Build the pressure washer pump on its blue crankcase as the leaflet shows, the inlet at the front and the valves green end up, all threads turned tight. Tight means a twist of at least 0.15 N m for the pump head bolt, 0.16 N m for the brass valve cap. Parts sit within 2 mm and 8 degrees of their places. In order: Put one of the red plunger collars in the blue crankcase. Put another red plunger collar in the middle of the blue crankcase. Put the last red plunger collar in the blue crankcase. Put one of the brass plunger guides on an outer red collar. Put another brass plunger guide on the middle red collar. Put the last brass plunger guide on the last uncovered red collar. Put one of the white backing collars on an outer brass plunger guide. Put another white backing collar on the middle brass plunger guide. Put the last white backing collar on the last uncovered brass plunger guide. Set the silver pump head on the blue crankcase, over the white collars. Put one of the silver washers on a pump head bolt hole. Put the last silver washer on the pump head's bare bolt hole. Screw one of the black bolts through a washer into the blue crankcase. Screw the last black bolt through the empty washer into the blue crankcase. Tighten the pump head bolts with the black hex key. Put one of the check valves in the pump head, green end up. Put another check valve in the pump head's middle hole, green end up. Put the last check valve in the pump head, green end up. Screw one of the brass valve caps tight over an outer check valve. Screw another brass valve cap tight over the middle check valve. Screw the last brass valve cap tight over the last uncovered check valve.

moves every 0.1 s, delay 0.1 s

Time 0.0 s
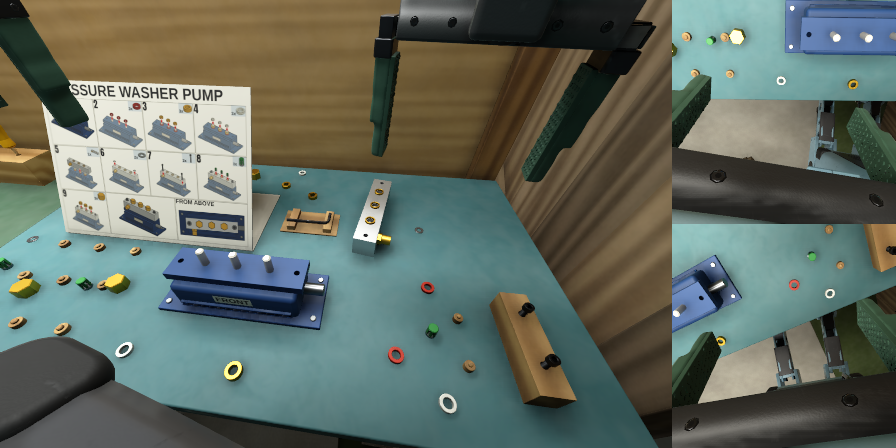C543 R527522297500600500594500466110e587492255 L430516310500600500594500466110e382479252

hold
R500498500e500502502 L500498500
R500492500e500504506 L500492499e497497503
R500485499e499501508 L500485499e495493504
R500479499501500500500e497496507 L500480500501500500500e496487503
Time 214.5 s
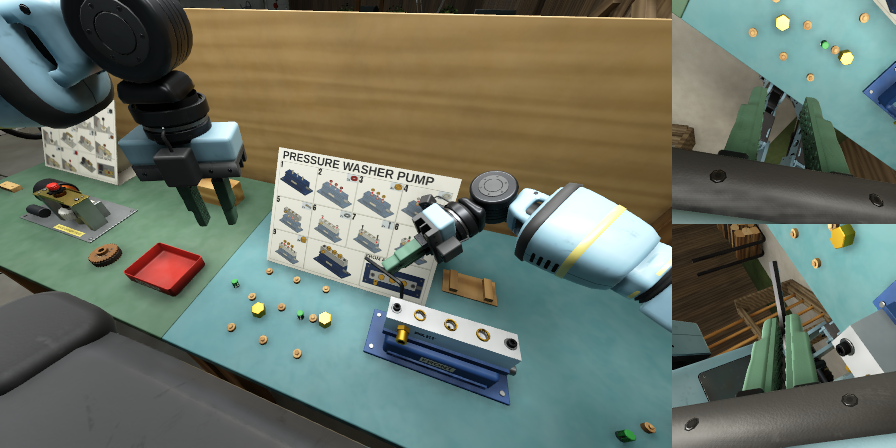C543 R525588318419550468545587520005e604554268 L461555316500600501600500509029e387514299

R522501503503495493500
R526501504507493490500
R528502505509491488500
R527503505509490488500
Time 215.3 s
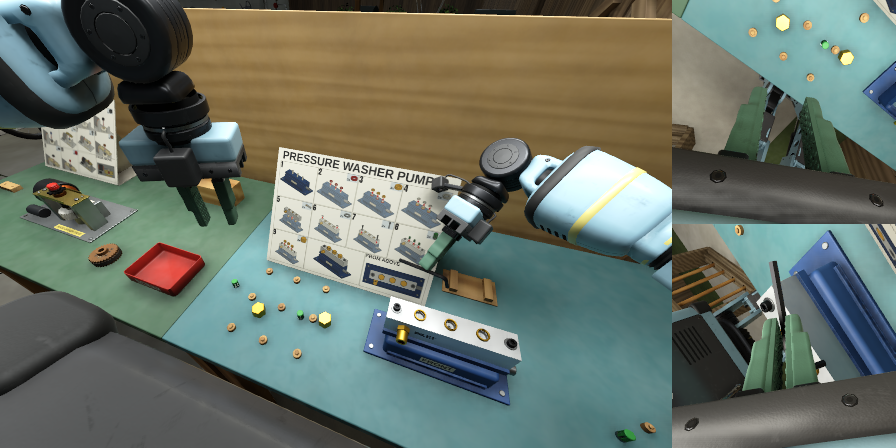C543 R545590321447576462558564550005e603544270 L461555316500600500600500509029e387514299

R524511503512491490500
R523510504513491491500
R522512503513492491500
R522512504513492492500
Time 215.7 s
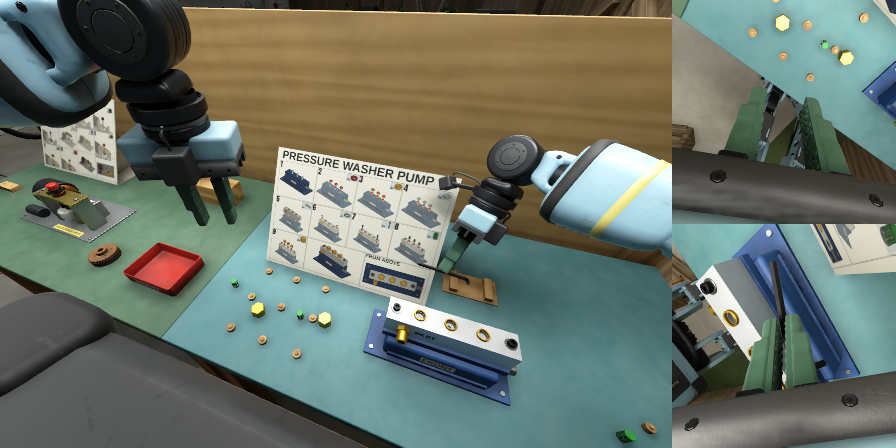C543 R556595322465589471558545568005e606540267 L461554316500600501600500509029e387514299

R522512505513492492500
R521512505514492493500e514495488
R521511506515493494500
R521511506515493494500
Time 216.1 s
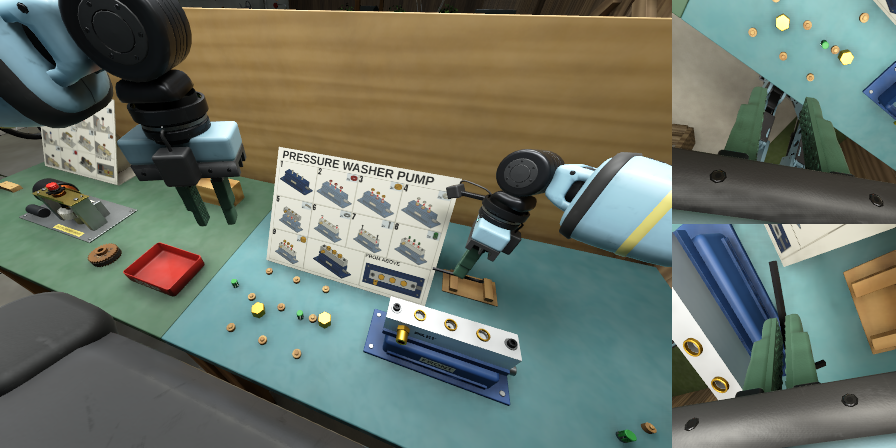C543 R566600324479597487553522582005e612538263 L461554316500600500600500509029e387514299

R520513507514493495500
R520512508515493495500
R519513508515494496500
R518513508515494497500
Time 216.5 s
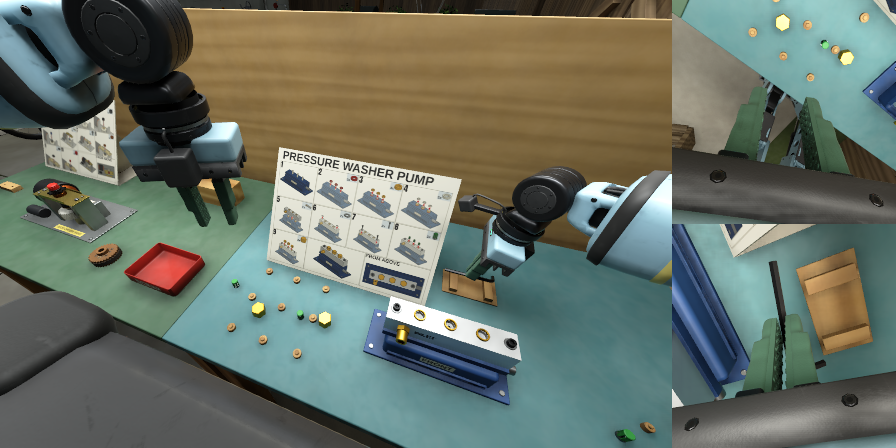C543 R575606327487599508544498590005e619540256 L461555316500600500600500509029e387514299

R516514507516494497500
R514516507516494498500e514507483
R511518507516494499500
R509519506516495499500
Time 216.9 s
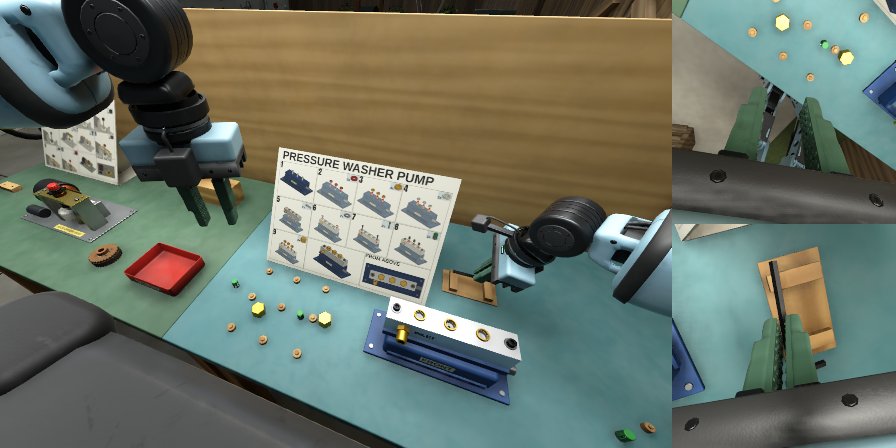C543 R581611330490596527536478591005e626543249 L461555316500600500600500509029e387514299

R506519505515495499500
R503518504514495500500
R501513502511497501500
R500508501507498501500
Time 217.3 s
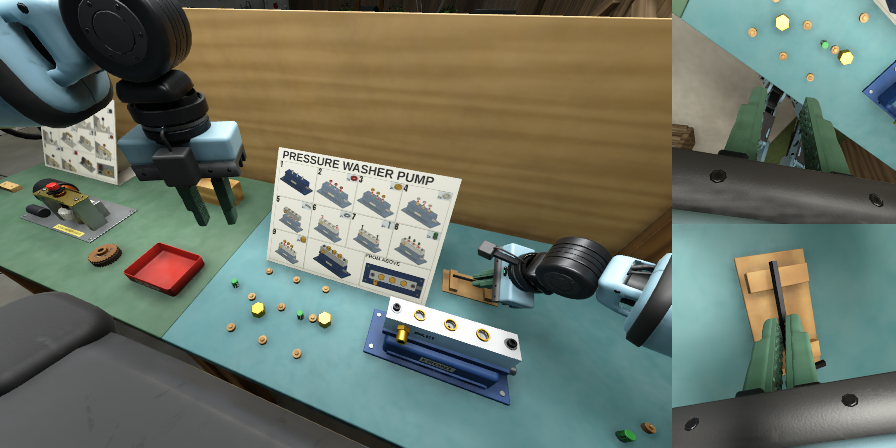C543 R585620333487586550527455585005e630549243 L461554316500600500600500509029e387514299

R500504501503499500500
hold
hold
hold
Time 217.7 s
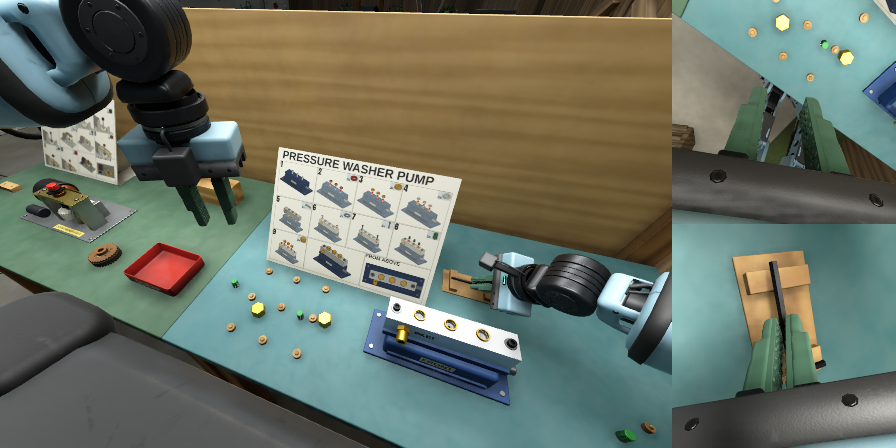C543 R585623333486582555526449582005e630552241 L461554316500600500600500509029e387514299

R500504500
R500508500
R500509500
R500507500500500500510
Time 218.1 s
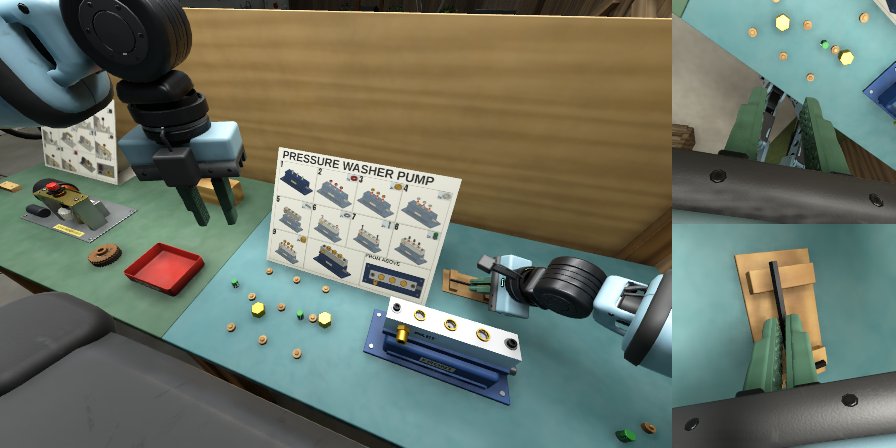C543 R585625333486582555526450583005e630553241 L461554316500600500600500509029e387514299

R500504500500500500508
hold
hold
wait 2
R501496498500500499500
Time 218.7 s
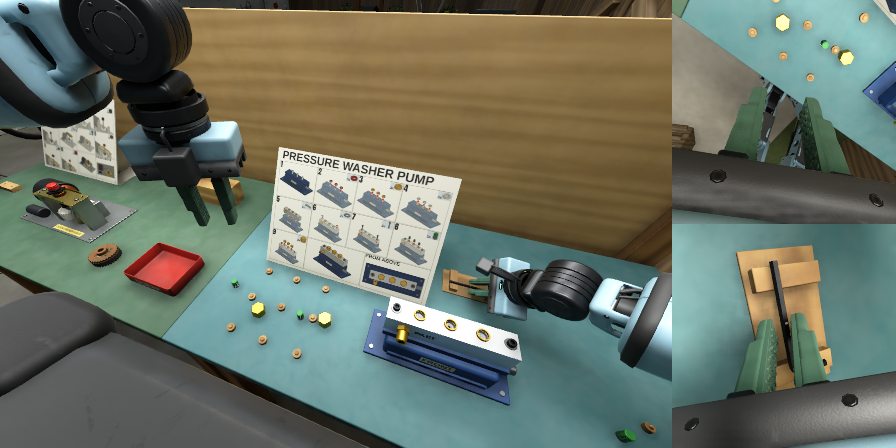C543 R585626333486582555526450583013e630554241 L461554316500600500600500509029e387514299

R501493496500501498500
R500491499498505494500
R498491502497508490500
R496491499496510488500
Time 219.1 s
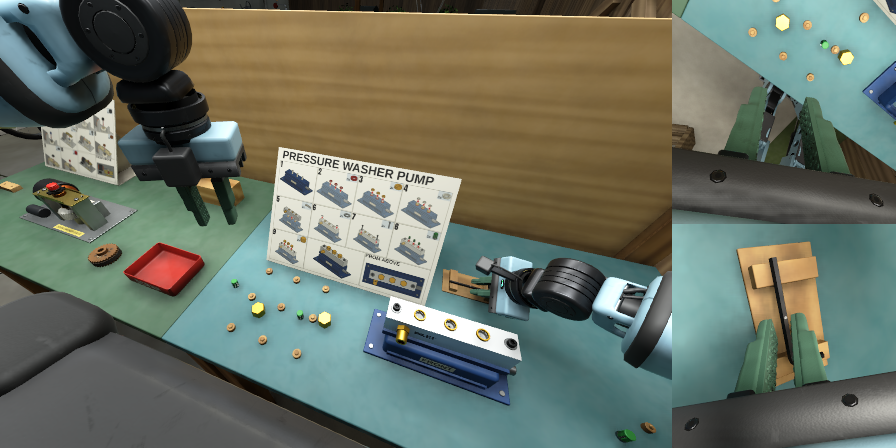C543 R585624332491584554526450582013e630552242 L461554316500600500600500509029e387514299

R497494494495511487500
R498497494496508490500
R499501496497505493500e491495512
R500502498498503497500
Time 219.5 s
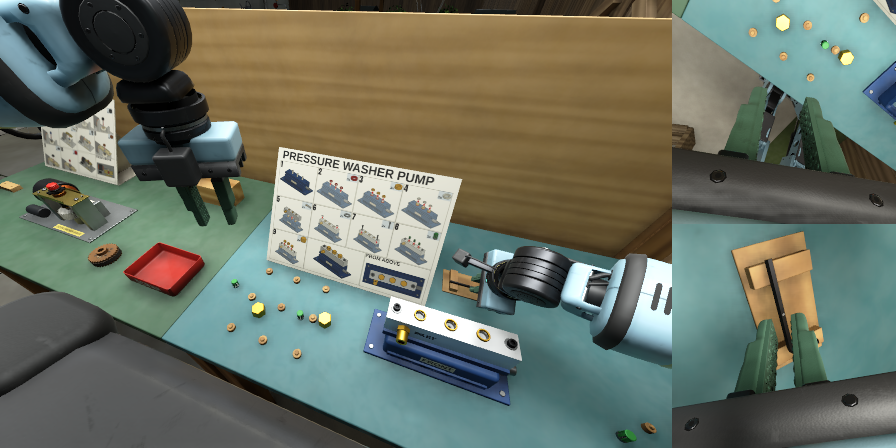C543 R584621331511586549528450581013e625550249 L461554316500600500600500509029e387514299

hold
hold
hold
hold
hold
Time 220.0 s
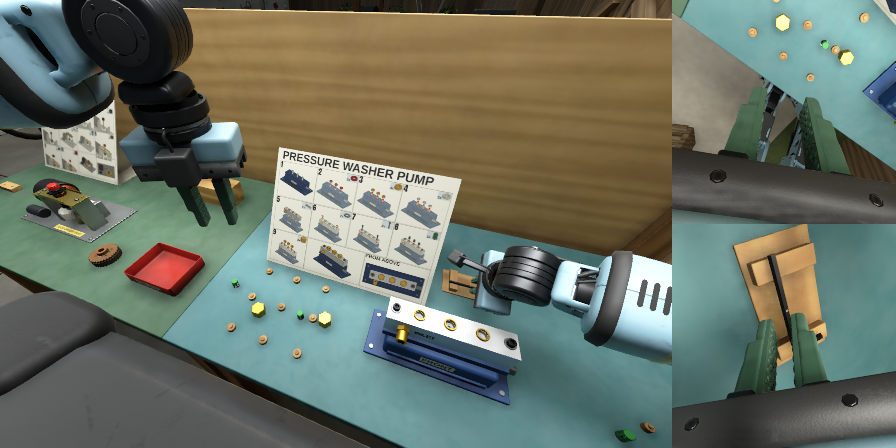C543 R584622330517587547530450582013e624550251 L461555316500600500600500509029e387514299

R501505504
R502510507
R502512507
R502510506
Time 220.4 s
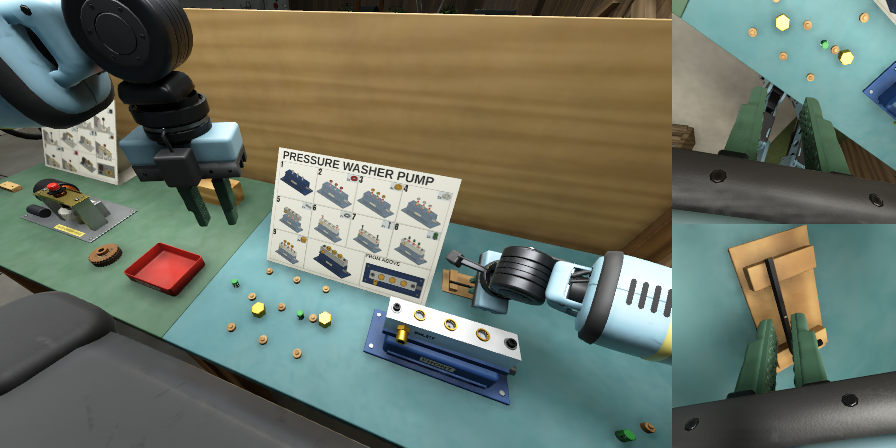C543 R584624332517587547530450582013e623551251 L461555316500600500600500509029e387514299

R502509505
R502508504
R501507503
R501505503
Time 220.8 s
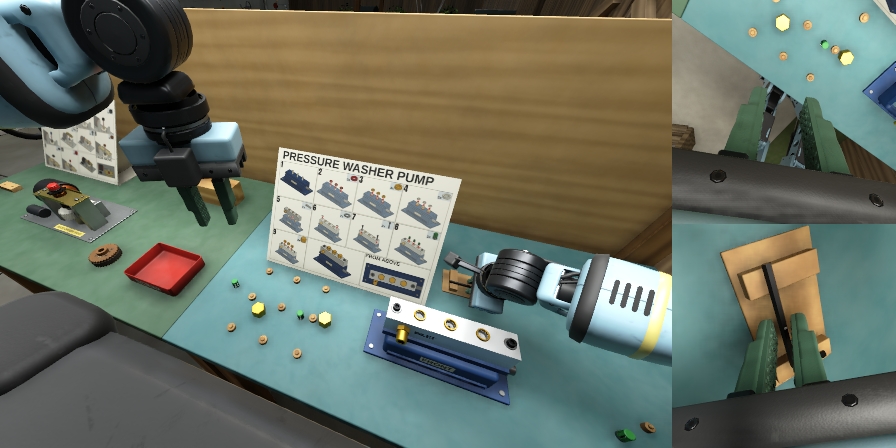C543 R585628334517587547530450582013e622553253 L461555316500600500600500509029e387514299

hold
hold
hold
R500501501500500500487
hold
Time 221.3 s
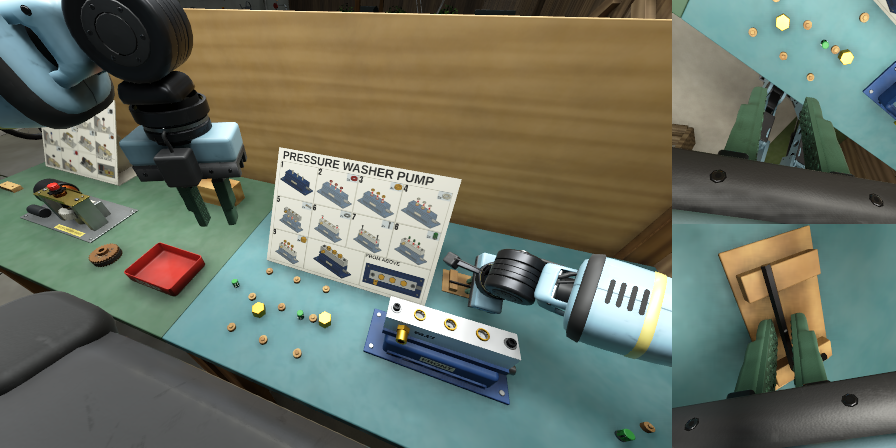C543 R585629335517587547530450582013e621554253 L461555316500600500600500509029e387514299

hold
hold
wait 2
R500493500
R500484499498501500500
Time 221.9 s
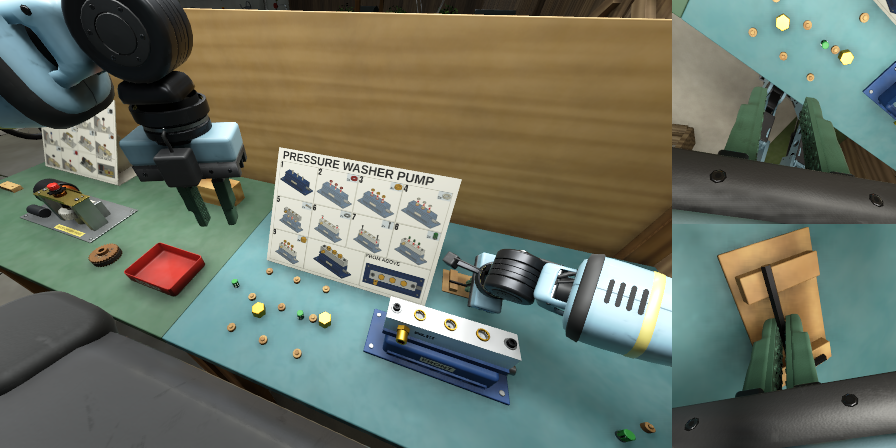C543 R585629335517587547529450582005e621554253 L461555316500600500600500509029e387514299

R496471496490504501500
R490464491481507502500
R477460484472512505500e477472526
R465461477466515508500e467477531
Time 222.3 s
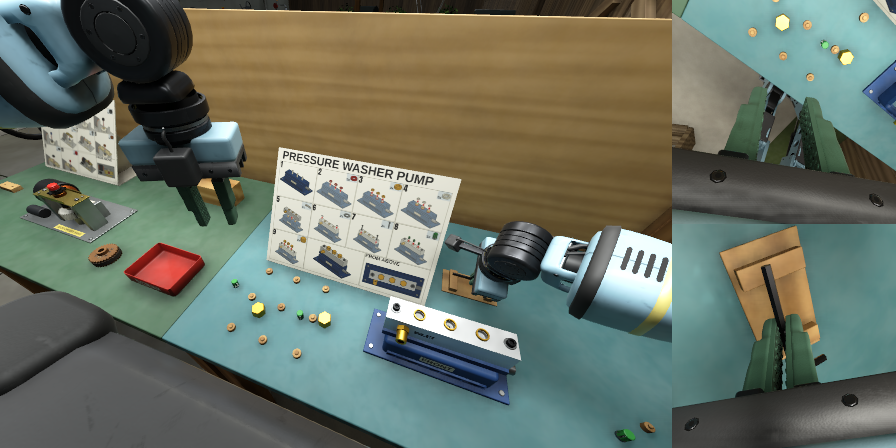C543 R583618333518593533535463586005e619547256 L461555316500600501600500509029e387514299

R455463476465517512500e463487530
R449465477466519517500e463496527
R445468480468520522500
R442469485471521526500
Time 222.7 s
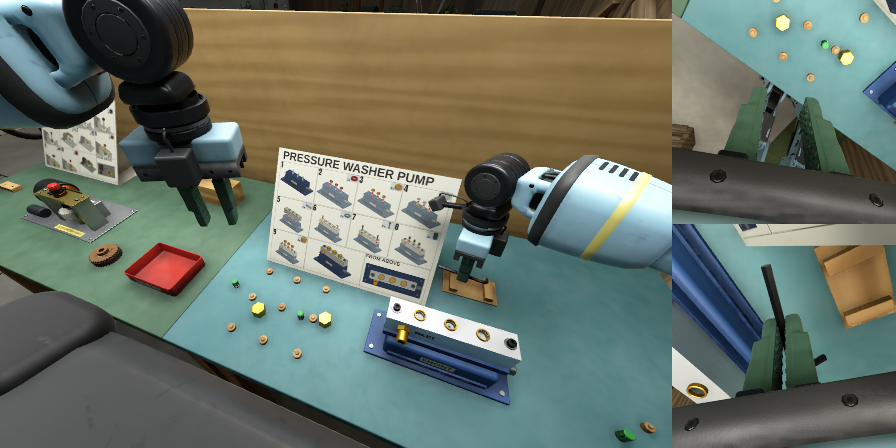C543 R566602323501598480559515579005e605541269 L461555316500600500600500509029e387514299

R438475487474521529500
R438481488478521532500e493527502
R445488490484518530500
R455493493489515526500
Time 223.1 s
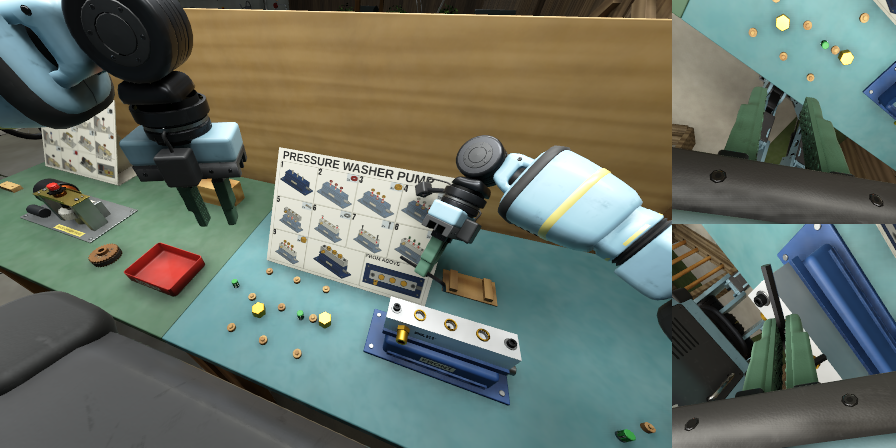C543 R539591317453575453561566544005e597549273 L461555316500600500600500509029e387514299

R468496496493511519500
R481498498496507512500
R491499499498503506500
R498500499499501502500
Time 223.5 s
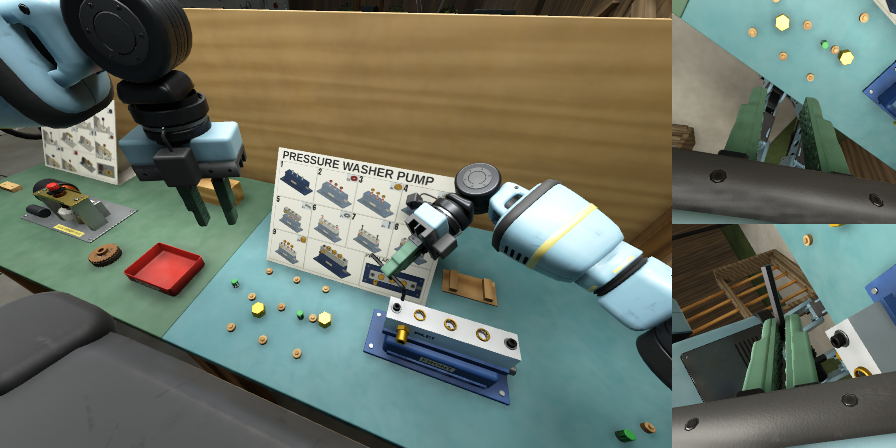C543 R524589315427552456544586526005e598560270 L461555316500600500600500509029e387514299

R500500500
hold
R500501500
R500505500500501500500
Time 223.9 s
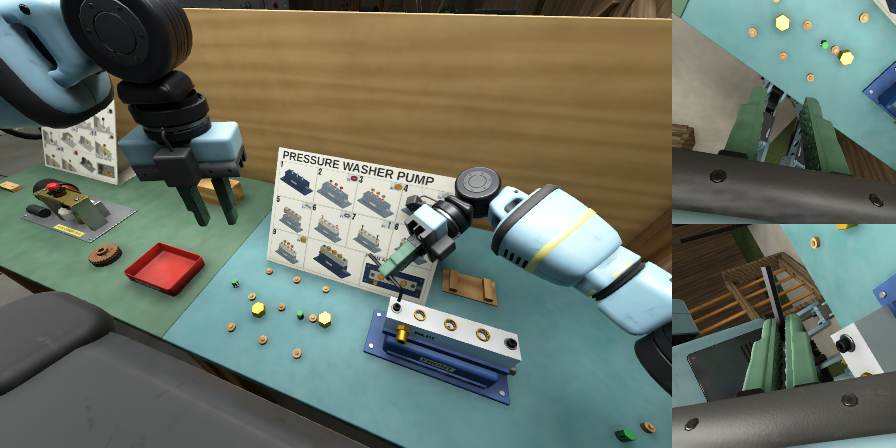C543 R524589315425550456543587525005e598561270 L461555316500600500600500509029e387514299

R500509501501502500500
R501509500
R500506500
R500504500
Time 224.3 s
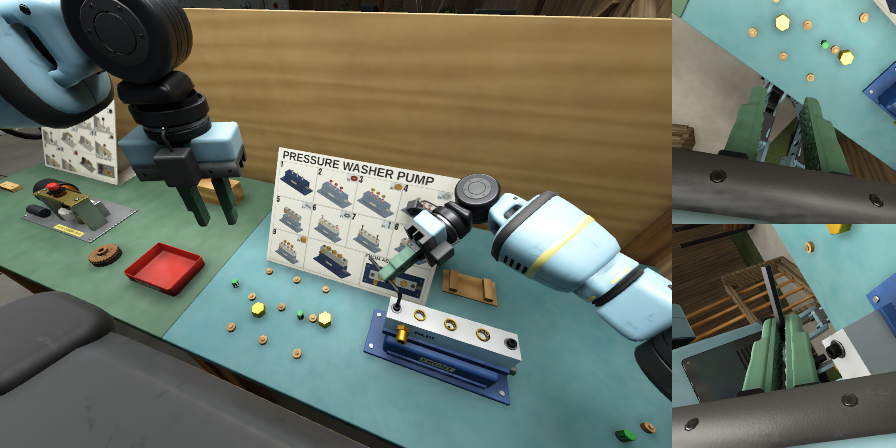C543 R524592315424550458543586525005e599562269 L461555316500600500600500509029e387514299

R500504500
R500503500
R500503500
R500503500
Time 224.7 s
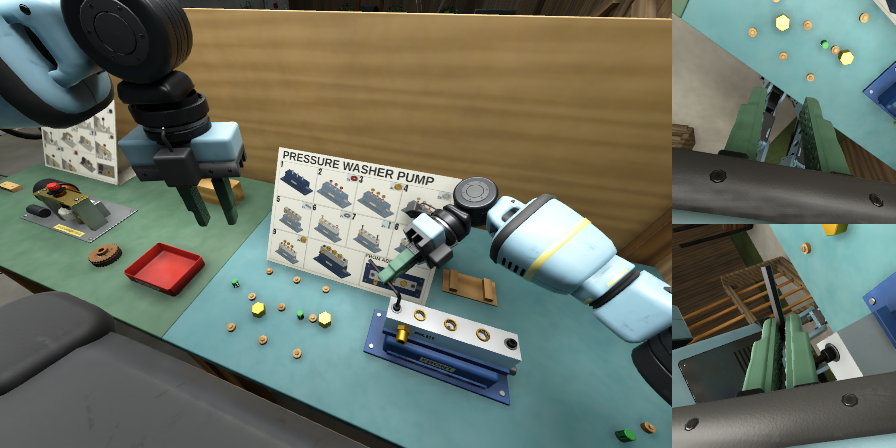C543 R524593315424550458544586525005e599563269 L461555316500600500600500509029e387514299

R500504500
hold
hold
hold
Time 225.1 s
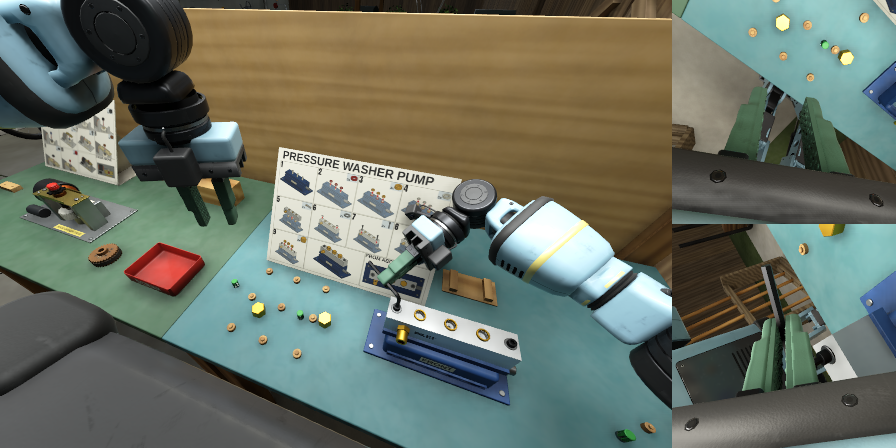C543 R524595315425550458544586525005e598564269 L461555316500600500600500509029e387514299

R501500502500505501500
R503500503500511501500
R504500503500513500500e520500487
R504500503500513500500
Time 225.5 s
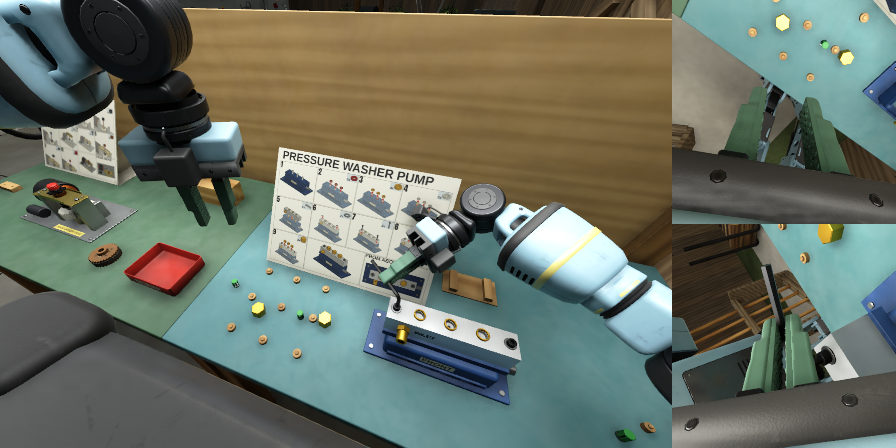C543 R525595316420550466545587521005e602565266 L461555316500600500600500509029e387514299

R505500503500512500500
R506500503499513499500
R507500503499514499500
R507500503499513500500
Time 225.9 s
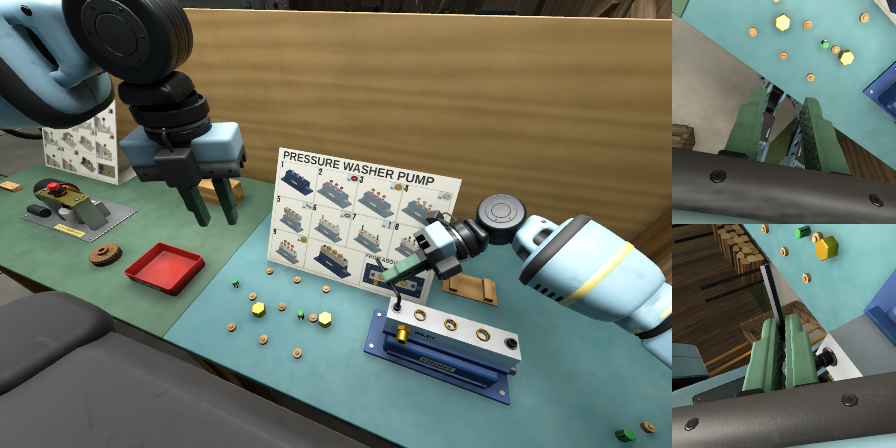C543 R526595317415550481548587513005e610565261 L461555316500600500600500509029e387514299

R505500502498508500500
R504500502498504499500
hold
hold
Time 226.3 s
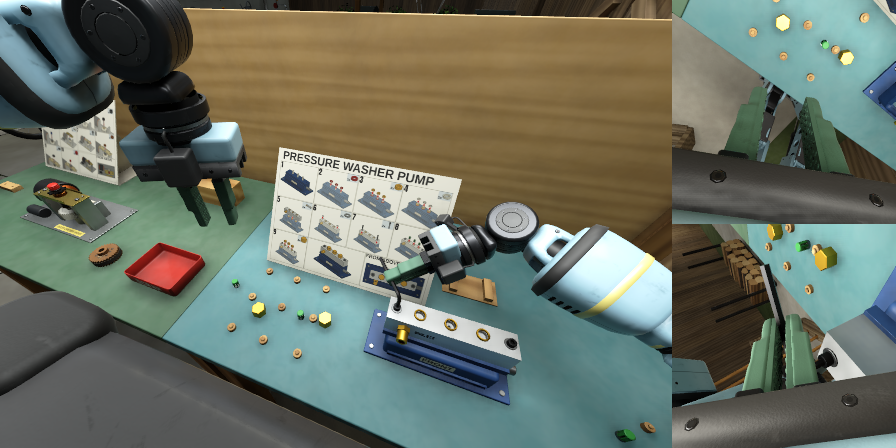C543 R527595317414549489549587509005e613566257 L461555316500600500600500509029e387514299

R501500500498494499500
R499500499498488499500
R499498499499491499500
R500496500
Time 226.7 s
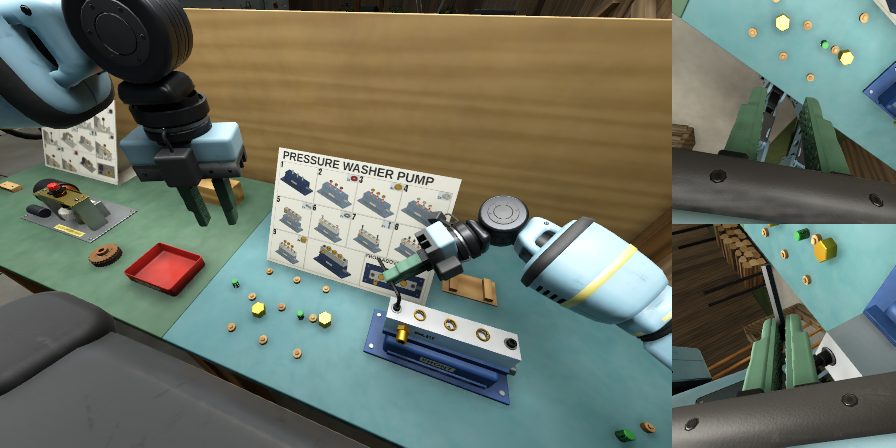C543 R526595317415550481548587512005e610566260 L461555316500600500600500509029e387514299

R500493500500499500500
R500493500
hold
hold
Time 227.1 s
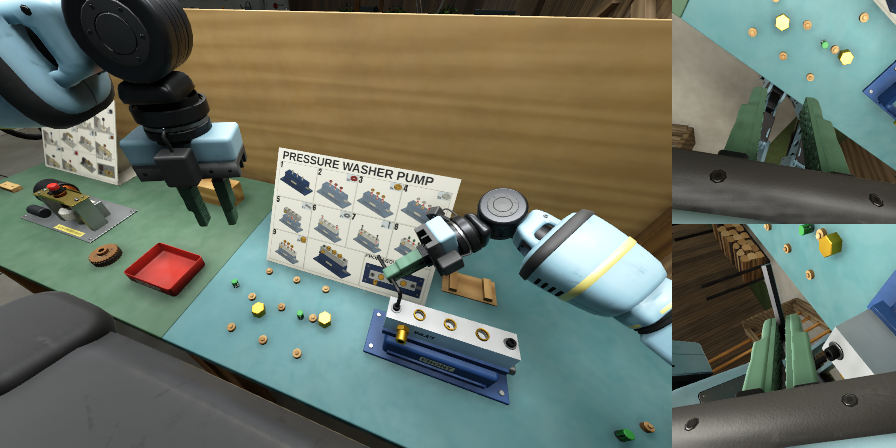C543 R526592317416550478548587514005e609565261 L461555316500600501600500509029e387514299

hold
hold
R502493499e503493500
R506487498499500499500
R518486494498502499500
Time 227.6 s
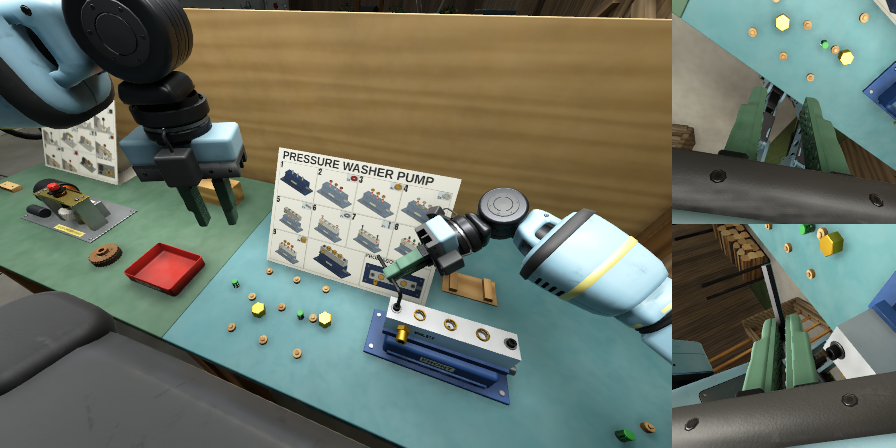C543 R526592317416550478548587514005e609563261 L461555316500600500600500509029e387514299

R532489488497503499500
R545492484496504500500
R551496482497504500500e531495469
R553500482499504500500e530495466
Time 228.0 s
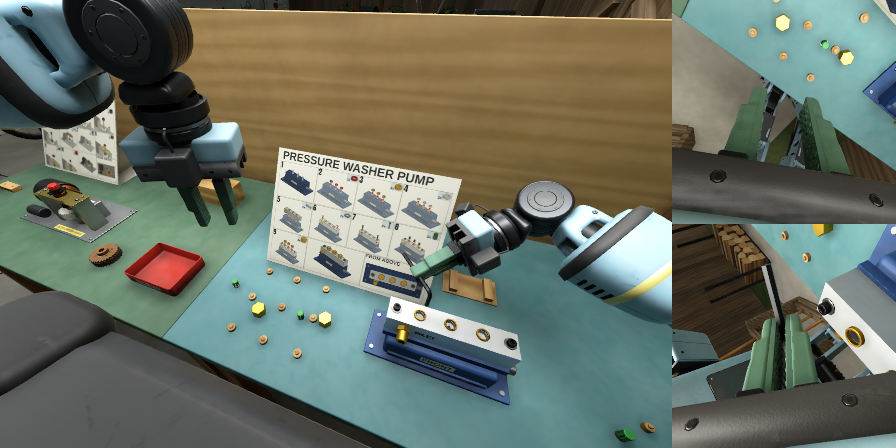C543 R539586312416550480550586508005e619561254 L461555316500600500600500509029e387514299

R552502483500504500500e526497465
R548505484502504500500e521499466
R543507486503504500500e517500469
R530506490503502501500e511500478
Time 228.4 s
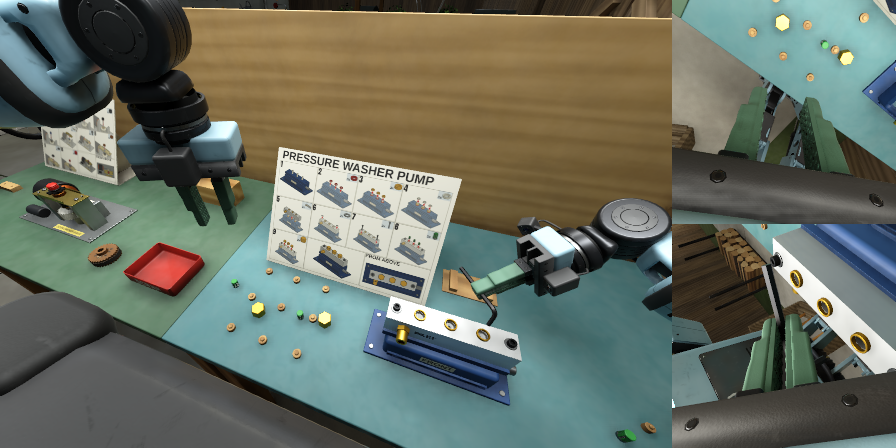C543 R560586305415550485550587505005e630559238 L461554316500600500600500509029e387514299

R517505494502501501500
R508502498
hold
hold
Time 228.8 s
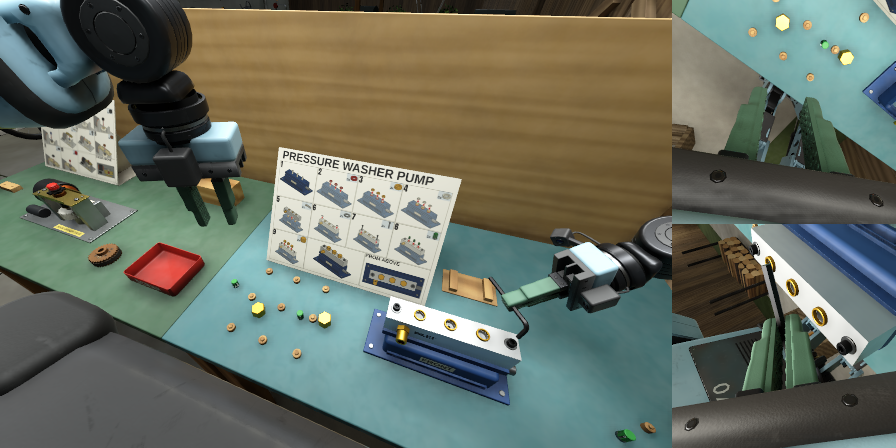C543 R571589301414550489549587506005e634559231 L461555316500600500600500509029e387514299

hold
R500502500501502500500
R501504500502503500500
R501505500502503500500
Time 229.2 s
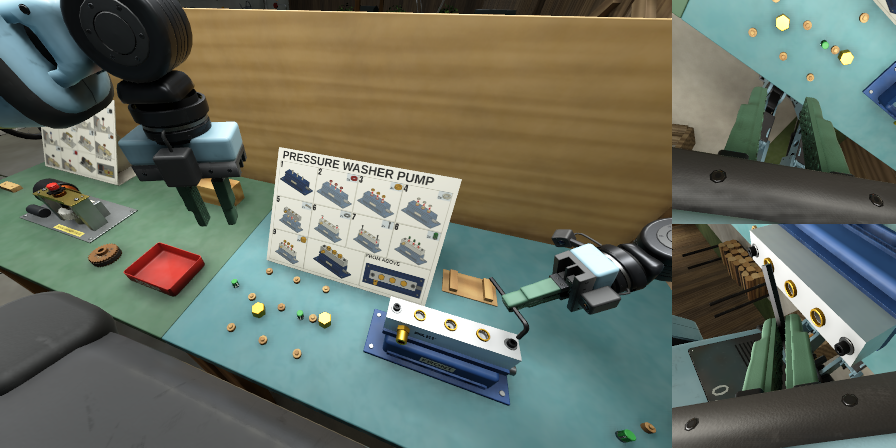C543 R572590301414550491550587506005e634559231 L461555316500600500600500509029e387514299

R501505500501503500500
R500505500
R500504500501501500500
R500504500
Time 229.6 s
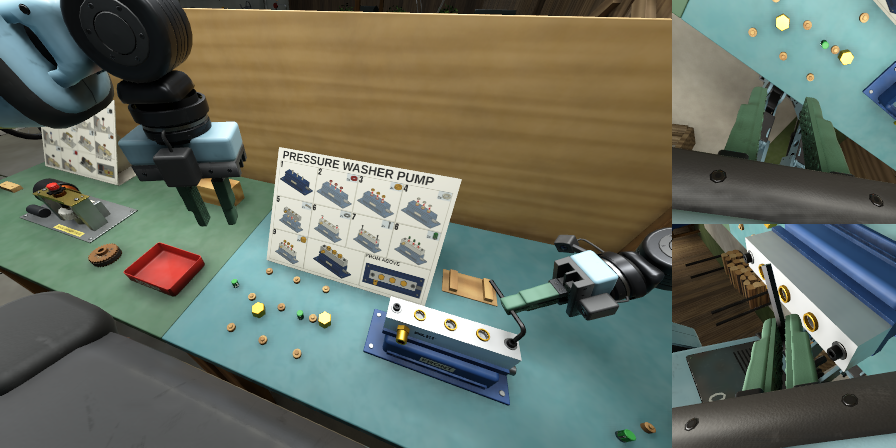C543 R572591301414550495550587506005e635560229 L461555316500600500600500509029e387514299

R500504500
R500504500
R500503500
R500503500
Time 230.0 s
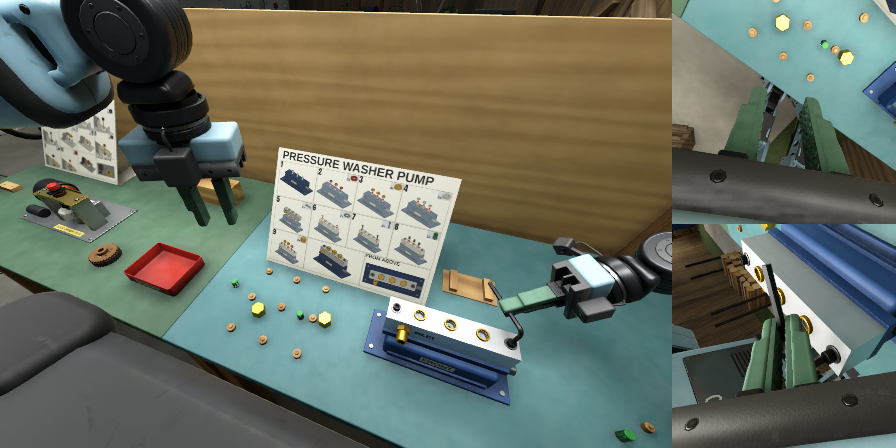C543 R572593301414550496550586506005e635561228 L461555316500600500600500509029e387514299

R500503501
R500503501
hold
hold
